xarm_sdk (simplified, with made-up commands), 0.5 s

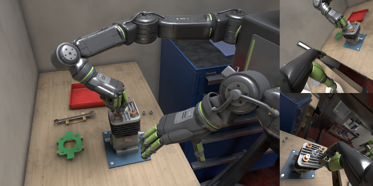R 504 -166 211, -10 6 -99, -89 45 11, 4, tips 16 37 124, 24 56 126, 6 56 125, -11 43 56, -22 42 50. L 453 112 276, 0 0 -100, -78 62 0, 96, tips 15 12 123, 21 -106 124, 4 -106 125, -13 -107 122, -28 -104 102. Base. Camera 667 438 706, -31 -76 -57, -93 38 0
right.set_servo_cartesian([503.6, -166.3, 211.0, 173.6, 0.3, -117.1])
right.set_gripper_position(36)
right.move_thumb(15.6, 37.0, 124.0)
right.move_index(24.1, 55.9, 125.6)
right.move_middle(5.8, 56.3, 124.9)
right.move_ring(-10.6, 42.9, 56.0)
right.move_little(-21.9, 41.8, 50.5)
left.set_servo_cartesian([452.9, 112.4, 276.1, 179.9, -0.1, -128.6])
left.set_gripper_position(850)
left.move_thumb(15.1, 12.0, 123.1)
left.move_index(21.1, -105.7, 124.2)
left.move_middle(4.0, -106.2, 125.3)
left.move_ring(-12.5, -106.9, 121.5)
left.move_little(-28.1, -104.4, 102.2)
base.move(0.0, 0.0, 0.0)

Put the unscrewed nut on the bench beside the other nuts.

right.set_servo_cartesian([495.8, -177.2, 251.9, 174.1, 0.3, -121.0])
right.set_gripper_position(0)
right.move_thumb(16.6, 49.5, 119.6)
right.move_index(22.2, 49.1, 123.2)
right.move_middle(6.1, 50.7, 121.9)
right.move_ring(-10.4, 42.8, 55.9)
right.move_little(-21.3, 41.4, 50.7)
left.set_servo_cartesian([452.8, 112.3, 276.2, 179.9, 0.0, -128.6])
base.move(0.0, 0.2, 0.0)
